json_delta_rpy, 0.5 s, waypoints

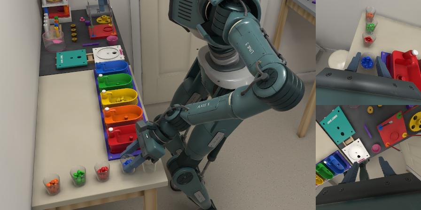R 354 -378 209, 0 0 -100, -30 -95 0, 60. L 389 373 40, 74 0 -67, 0 -100 1, 44. Base. Camera 456 1056 801, -18 -76 -63, -97 23 0

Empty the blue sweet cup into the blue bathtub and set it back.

{"left": {"position": {"x": -0.3, "y": -1.5, "z": 19.0}, "rotation": {"roll": 0.1, "pitch": 0.3, "yaw": 0.0}, "grip": 0.37}, "base": {"forward": 0.1, "left": -0.1, "turn_left": 0.0}}
